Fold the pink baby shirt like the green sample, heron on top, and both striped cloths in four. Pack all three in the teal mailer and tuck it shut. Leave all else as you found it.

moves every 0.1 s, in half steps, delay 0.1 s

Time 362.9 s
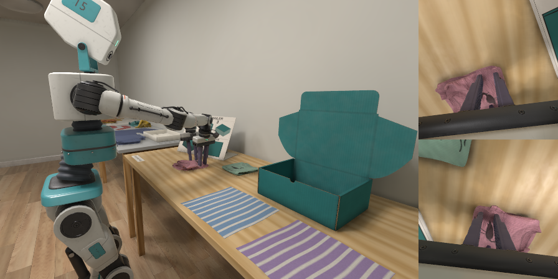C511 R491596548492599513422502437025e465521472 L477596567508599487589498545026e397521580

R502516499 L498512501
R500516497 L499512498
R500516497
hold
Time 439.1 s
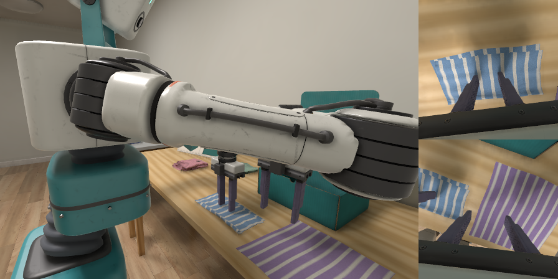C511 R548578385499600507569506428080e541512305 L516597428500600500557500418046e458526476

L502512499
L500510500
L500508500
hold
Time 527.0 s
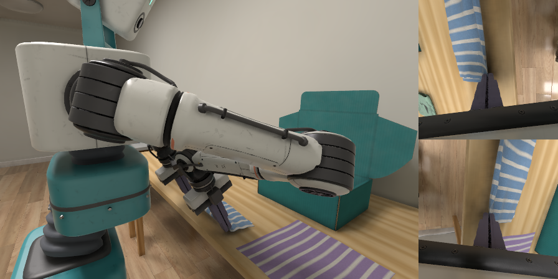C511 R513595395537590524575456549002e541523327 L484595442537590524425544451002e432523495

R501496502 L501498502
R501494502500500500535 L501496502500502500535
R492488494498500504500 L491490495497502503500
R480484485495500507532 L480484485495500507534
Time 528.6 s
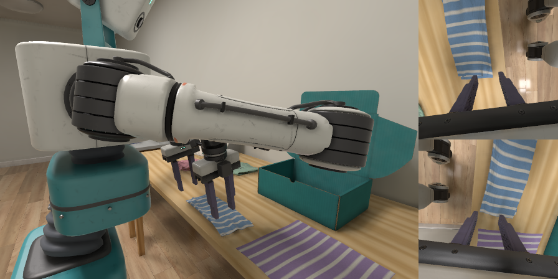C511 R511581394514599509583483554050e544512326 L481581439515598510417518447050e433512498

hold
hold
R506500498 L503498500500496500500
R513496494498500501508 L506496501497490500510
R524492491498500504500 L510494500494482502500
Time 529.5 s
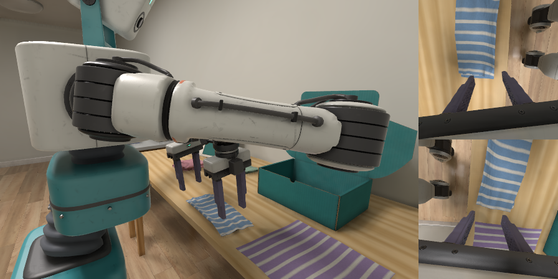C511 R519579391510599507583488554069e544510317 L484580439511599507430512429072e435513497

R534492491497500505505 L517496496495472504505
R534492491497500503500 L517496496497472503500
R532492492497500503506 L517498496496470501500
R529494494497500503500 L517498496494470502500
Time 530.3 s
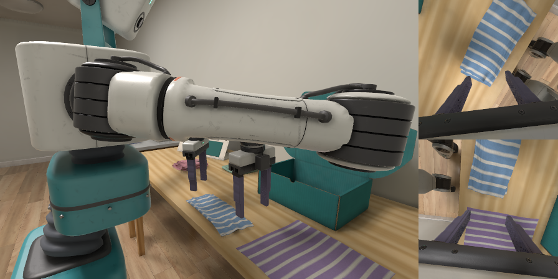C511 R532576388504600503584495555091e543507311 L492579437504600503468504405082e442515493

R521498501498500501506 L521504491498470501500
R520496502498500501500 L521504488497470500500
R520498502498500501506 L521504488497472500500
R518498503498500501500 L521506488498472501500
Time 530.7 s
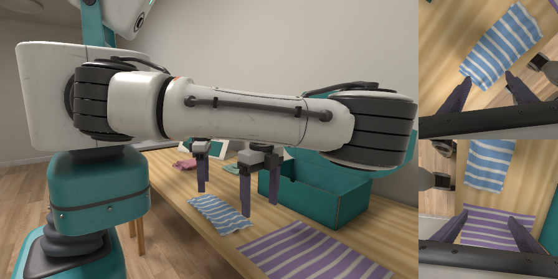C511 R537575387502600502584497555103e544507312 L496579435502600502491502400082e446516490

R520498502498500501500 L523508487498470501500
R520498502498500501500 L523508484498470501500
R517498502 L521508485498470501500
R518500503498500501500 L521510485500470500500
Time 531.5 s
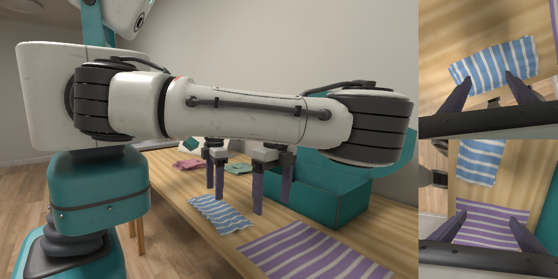C511 R545575388500600500584500555106e544506313 L506584428500600500537500407090e455521482

R519500505 L517550486500476500500
R514500504 L509544492500486500500
L503530497
L500514500
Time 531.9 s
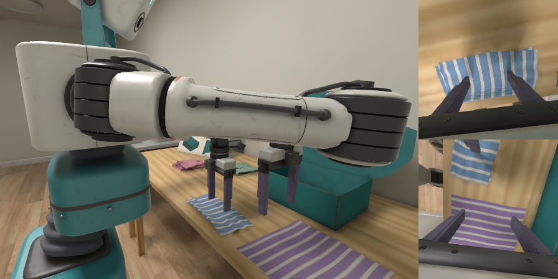C511 R549575389500600500584500555110e544506314 L509594425499600500550501414090e456526478

R500500500
hold
hold
L500502500
hold
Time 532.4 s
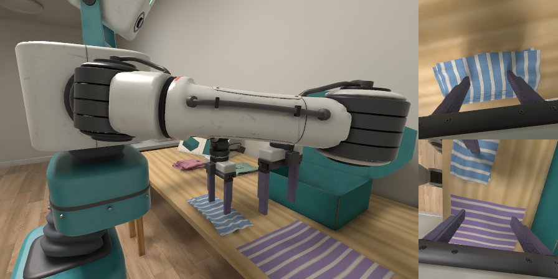C511 R549575389500600500584500555110e544506314 L509595425500600500550500413090e456526478

L500506500
L500510500
L499512498
L500510500
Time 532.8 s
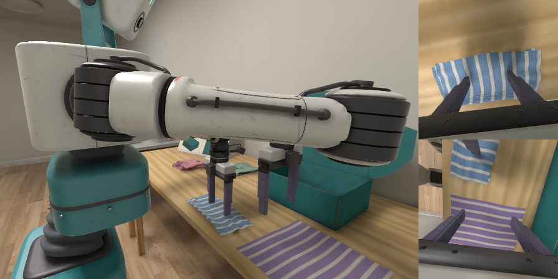C511 R549575389500600500584500555110e544506314 L509596425500600500550500413090e456527478

L500510500500500497500
L500512500
L500510500
L500500500
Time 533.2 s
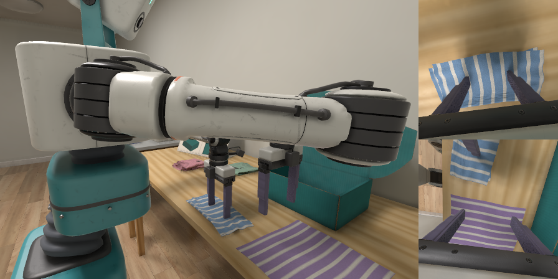C511 R549575389500600500584500555110e544506314 L509598425501600500550500413090e455528478

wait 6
L500502500
hold
L500504500
L500504500498500501490
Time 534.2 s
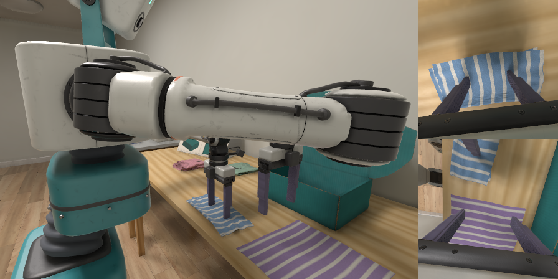C511 R549575389500600500584500555110e544506314 L509598425501600500550500413090e455528478

L500504500498500501490
L500504500500500500490
hold
hold
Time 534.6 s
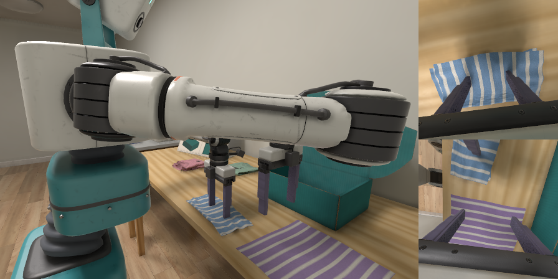C511 R549575389500600500584500555110e544506314 L509598425501600500550500413080e455528478

L500504500500500500503
L500504500500500500494
hold
hold
L498506501
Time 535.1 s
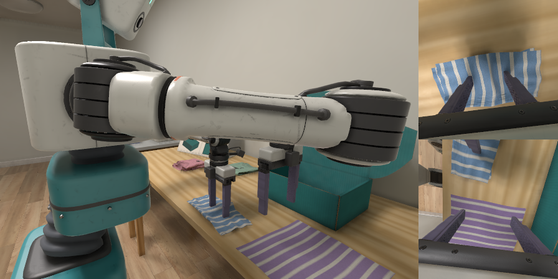C511 R549575389500600500584500555110e544506314 L509598425501600500550500413075e455528478

L498506501500500500492
hold
L500504500500500500494
hold
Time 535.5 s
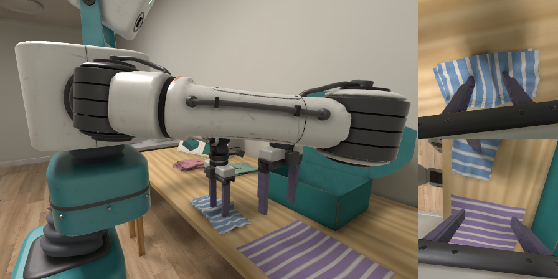C511 R549575389500600500584500555110e544506314 L509598425501600500550500413061e455528478

L500506500500500500492
hold
L500504500500500500493
hold
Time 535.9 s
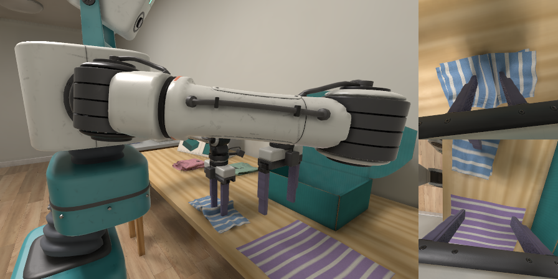C511 R549575389500600500584500555110e544506314 L509598425501600500550500413047e455528478

L500504500500500500492
hold
L498506501500500500493
hold
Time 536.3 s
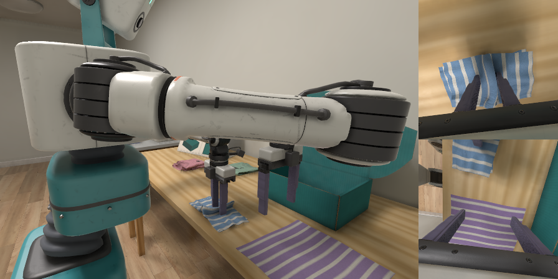C511 R549575389500600500584500555110e544506314 L509598425501600500550500413033e455528478

L498504501500500500493
hold
L499506498500500500492
hold
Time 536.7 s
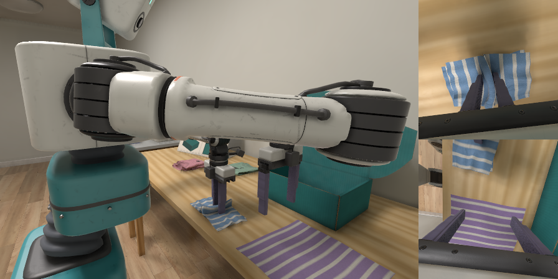C511 R549575389500600500584500555110e544506314 L509598425501600500550500413019e455528478

L499504498498500501493
hold
L500506500500500500495
hold
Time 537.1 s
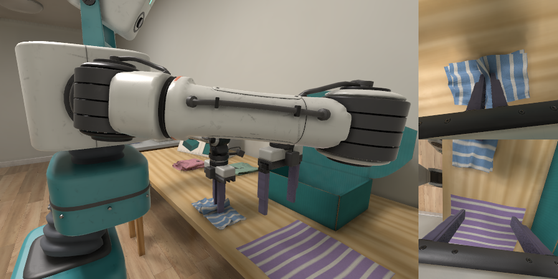C511 R549575389500600500584500555110e544506314 L509598425501600500550500414006e455528478

L500506500500500500495
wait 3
L500504500
hold
hold
L500506500
hold
hold
L500490500
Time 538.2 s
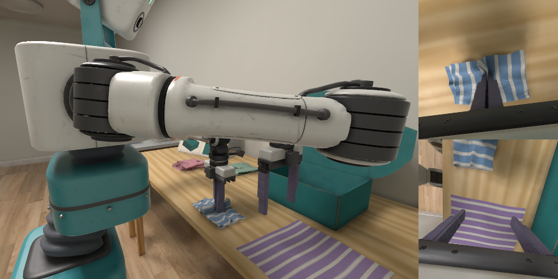C511 R549575389500600500584500555110e544506314 L509598425501600500550500414003e455528478

L500480500
L501468502
L501462502
L500464500500500503500
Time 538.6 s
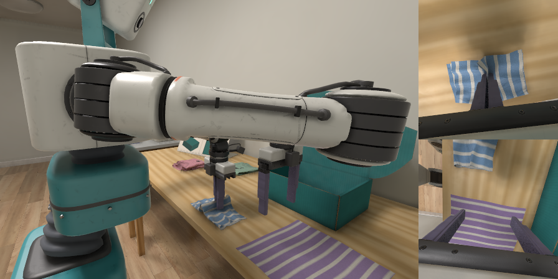C511 R549575389500600500584500555110e544506314 L509593425501600500550500414003e456525479

L500472500
L500486500
L500496500
hold
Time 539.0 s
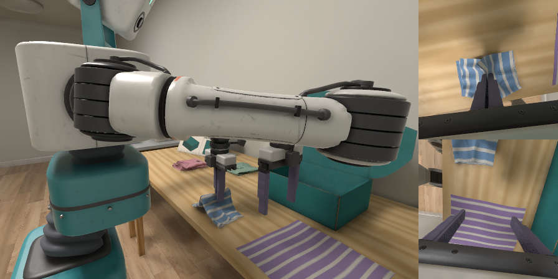C511 R549575389500600500584500555110e544506314 L509588425500600500550500414003e457523479

hold
L500488500
L501476502
L501458504497500497500
L499446506495498497500
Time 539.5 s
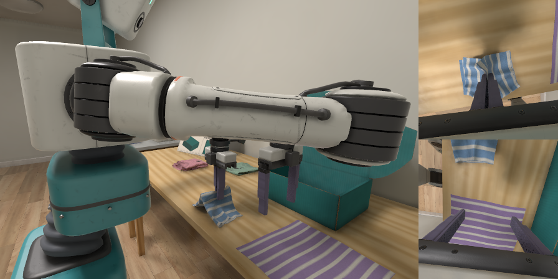C511 R549575389500600500584500555110e544506314 L509585426500600500550500414003e457522479

L496446508493496495500
L493454516488496492500
L484466528480496488500
L479474538475496485500
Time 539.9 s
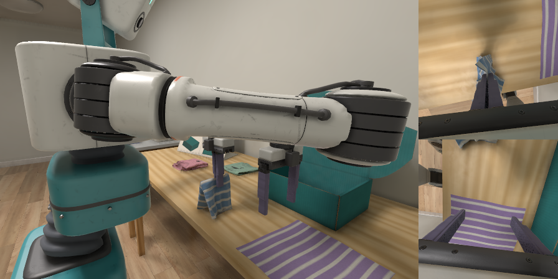C511 R549575389500600500584500555110e544506314 L508573429506599492552490415003e449518488

L476486540475496485500
L473494540475498485500
L472498541476500486500
L471500544477500485500
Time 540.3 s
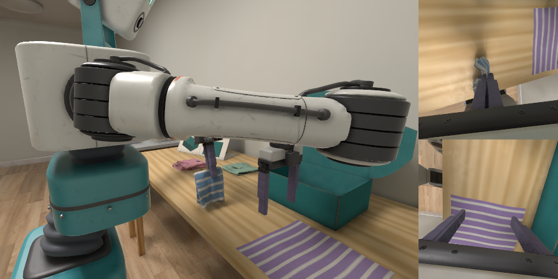C511 R549575389500600500584500555110e544506314 L503570438518595473551468421003e427521498

L471502547477500485500
L470502545479500486500
L477502535484500490500
L486502521492500494500
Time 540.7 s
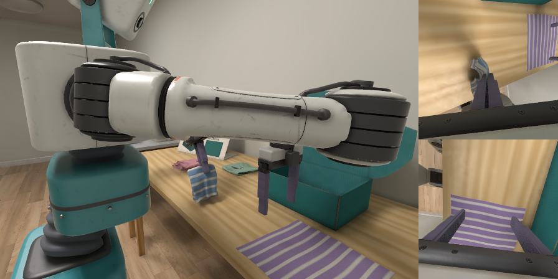C511 R549575389500600500584500555110e544506314 L496570448528586458547450428003e406522501

L495500509497500497500
hold
hold
hold
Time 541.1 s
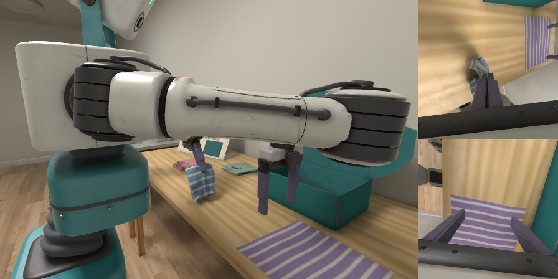C511 R549575389500600500584500555110e544506314 L495570450529585456546447429003e404521501

hold
hold
hold
hold
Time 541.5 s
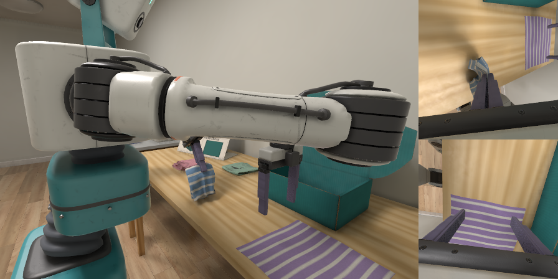C511 R549575389500600500584500555110e544506314 L495571450529585456546447429003e404521501

hold
hold
hold
hold
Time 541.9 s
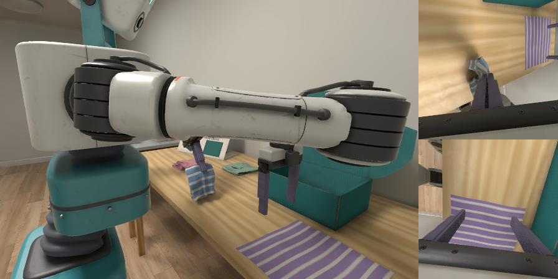C511 R549575389500600500584500555110e544506314 L495570450529585456546447429003e404521501

hold
hold
hold
hold
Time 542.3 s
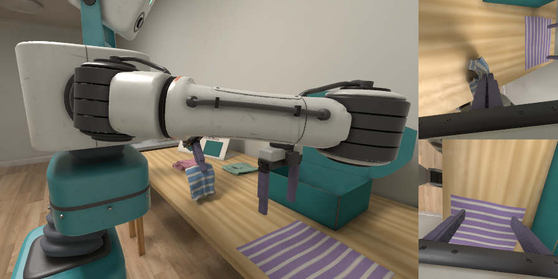C511 R549575389500600500584500555110e544506314 L495570450529585456546447429003e404521501

hold
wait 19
L495506507496500498500
L490514513492500496500
L480522529488500492500
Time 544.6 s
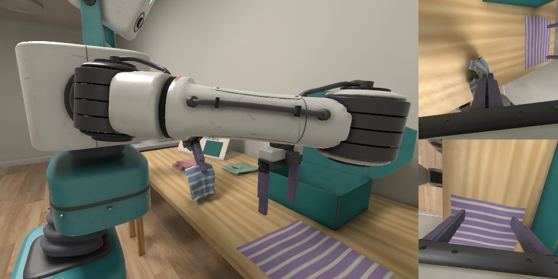C511 R549575389500600500584500555110e544506314 L495571450529584455546446429003e403521501

L472528541484500490500
L466528551484500490500
L463526553488500492500
L465526552493500495500
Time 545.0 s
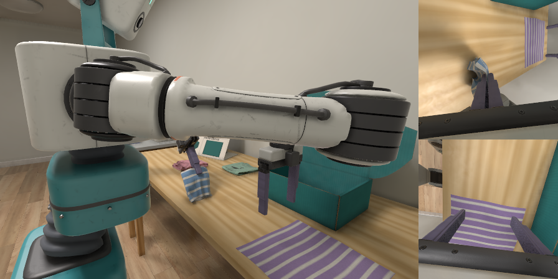C511 R549575389500600500584500555110e544506314 L488577460535576445542435436003e388520500

L466530551495500497500
L466536551495500497500
L466538551
L465536549499500498500
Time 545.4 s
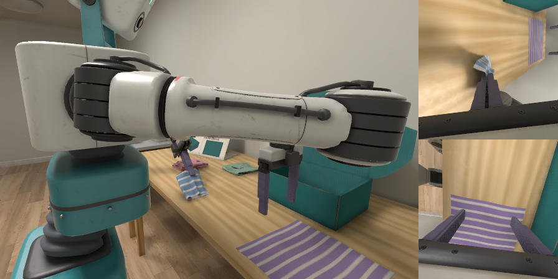C511 R549575389500600500584500555110e544506314 L481584472538572442540431440003e383519499

L465536549496500498500
L465534552
L466532551
L474522537
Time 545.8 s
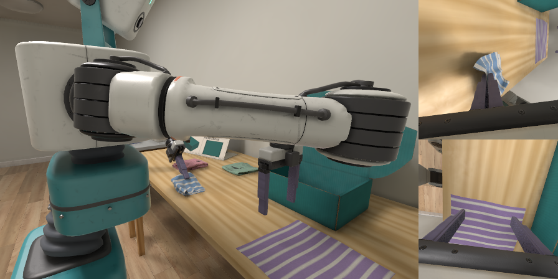C511 R549575389500600500584500555110e544506314 L473592483538570440539429441003e381520498

L485512523
L493506511
hold
hold
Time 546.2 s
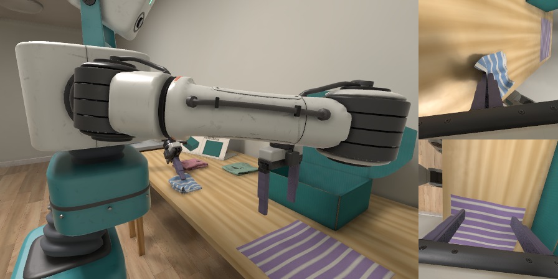C511 R549575389500600500584500555110e544506314 L471595488538571440539429441003e381520498

hold
L502494496502500499514
L502488493502500499528
L499486498
L495484509
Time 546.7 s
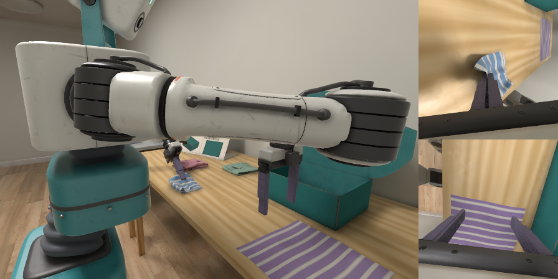C511 R549575389500600500584500555110e544506314 L471593487539571441539430440003e380519498

L485488525
L475490539500500500507
L472488541503502503500
L474484537507500505500
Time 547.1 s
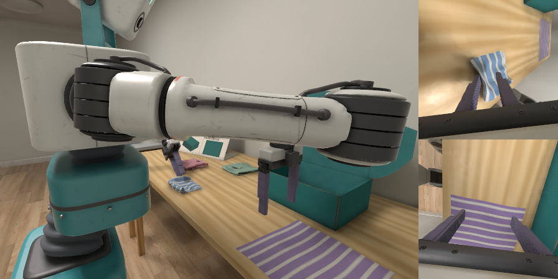C511 R549575389500600500584500555110e544506314 L467590493538571441539430440038e379517498

L482480528511500507500
L487476519515500509500
L493474511517500512500
L497472505520500515500
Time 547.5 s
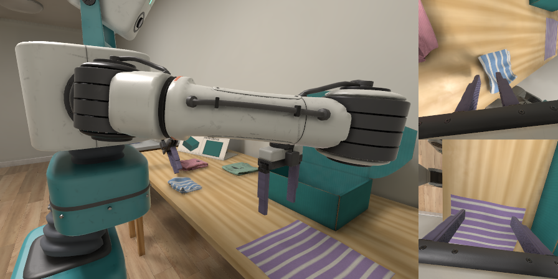C511 R549575389500600500584500555110e544506314 L463585499534579448542438434038e377512498

L497472500521500516500
L497470497524500517500
L501466494528500518500
L504466492529500520508
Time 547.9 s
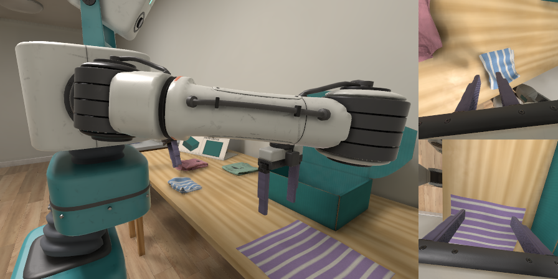C511 R549575389500600500584500555110e544506314 L462579499524590464549457424038e376509499

L504474492523500515500
L503484495513500510500
L502492496507500505500
hold
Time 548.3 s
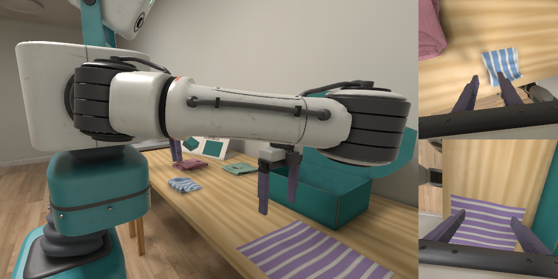C511 R549575389500600500584500555110e544506314 L463574497514597478553474419046e379509500

L500500500
hold
hold
hold
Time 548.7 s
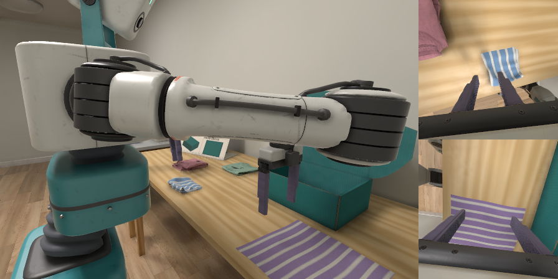C511 R549575389500600500584500555110e544506314 L463574497514597479553474419046e379509500

R500512500
R500528500500502500500
R499544498
R502554499500502500500
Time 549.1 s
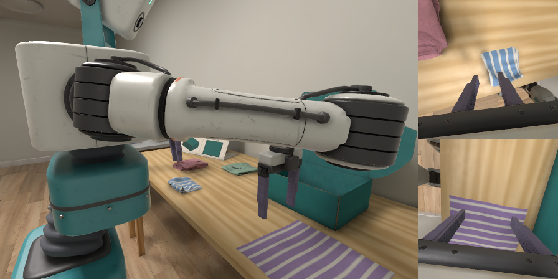C511 R549579389500600500584500554110e544508314 L463574497514597479553474419046e379509500

R500558497500504500500
R500558497
R500546500500502500500
R500532500
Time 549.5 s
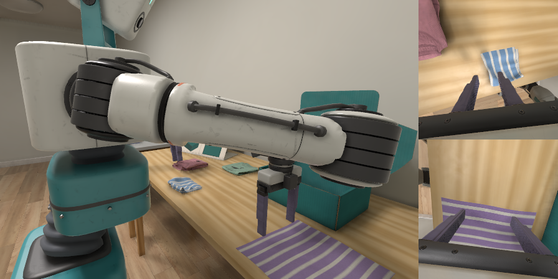C511 R549593389499600500585501552110e543514315 L463574497514597479553474419046e379509500

R500516500
hold
R500500500
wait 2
R500502500
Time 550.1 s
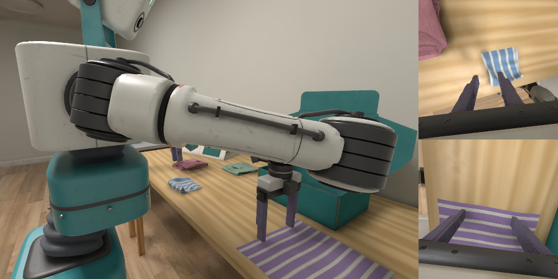C511 R549595389500600500585500552110e543515315 L463574497514597479553474419046e379509500

R500506500
R500510500
R498510501
R498510501500502500500
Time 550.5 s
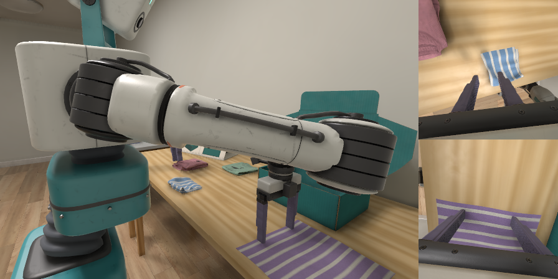C511 R549596389500600500585500552110e543516315 L463574497514597479553474419046e379509500

R500512500
R502512499
R502510499
R500500500
